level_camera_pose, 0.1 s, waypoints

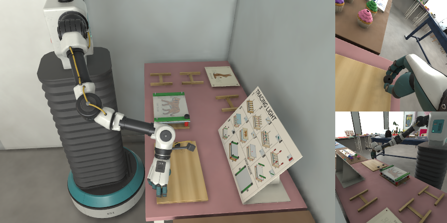R -12 865 597, 0 100 0, -19 0 -98, 18, tips 15 29 124, 24 63 126, 6 61 125, -10 41 58, -21 40 52. Base. Camera 906, 0 62 78, 100 -1 0
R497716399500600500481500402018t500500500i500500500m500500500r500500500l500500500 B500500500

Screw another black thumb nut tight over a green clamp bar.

R497716399500600500482500402003t502516495i499491497m500493497r500502498l500501499
